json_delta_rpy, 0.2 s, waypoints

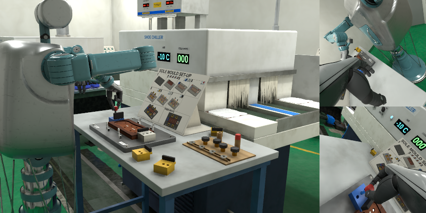R 394 50 101, 2 0 -100, 94 34 2, 5, tips 16 33 124, 16 62 125, 6 45 63. L 315 321 153, 0 0 -100, 18 98 0, 68, tips 15 -5 125, 21 -88 125, 4 -88 125. Base. Camera -230 -1279 442, 54 81 -23, 83 -55 1

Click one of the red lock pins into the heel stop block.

{"right": {"position": {"x": -0.1, "y": 0.1, "z": -2.0}, "rotation": {"roll": 0.0, "pitch": 0.1, "yaw": -0.1}, "grip": 0.00, "thumb": {"thumb_x": 5.1, "thumb_y": 34.0, "thumb_z": -16.1}, "index": {"index_x": 6.2, "index_y": -33.1, "index_z": -17.0}, "middle": {"middle_x": 0.0, "middle_y": 0.0, "middle_z": -0.1}}, "left": {"position": {"x": 0.0, "y": -0.1, "z": 0.2}, "thumb": {"thumb_x": 0.1, "thumb_y": 0.5, "thumb_z": 0.0}, "index": {"index_x": -0.1, "index_y": -0.2, "index_z": 0.1}, "middle": {"middle_x": 0.1, "middle_y": 0.1, "middle_z": 0.0}}, "base": {"forward": 0.0, "left": -0.2, "turn_left": 0.0}}
